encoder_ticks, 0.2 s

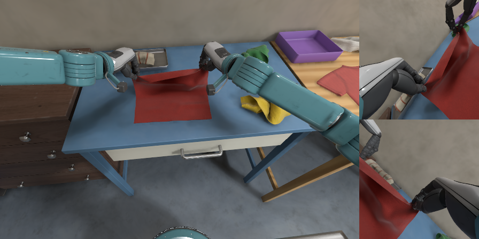R joints 59 39 -55 108 8 -51 54, 652 -138 905, 54 15 -83, 80 20 56, 0, tips 15 42 124, 23 49 125, 4 50 126. L joints 112 34 -121 98 23 -31 90, 653 96 888, 34 -16 -93, -84 39 -38, 0, tips 14 -36 126, 21 -50 125, 4 -51 126. Torso joints 219. Base. Head -6 54. Camera 178 -7 1262, 58 -6 -81, -10 -99 0
2718,2491,1425,3271,2144,1469,2666,0,15,42,124,23,49,125,4,50,126,3322,2432,673,3161,2307,1693,3072,0,14,-36,126,21,-50,125,4,-51,126,219,0,0,2048,1983,2666

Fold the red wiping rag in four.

2715,2493,1426,3276,2142,1468,2667,0,16,59,118,20,37,120,5,44,123,3321,2433,674,3164,2305,1690,3073,0,17,-57,118,20,-39,121,5,-46,123,219,0,0,2048,1983,2666
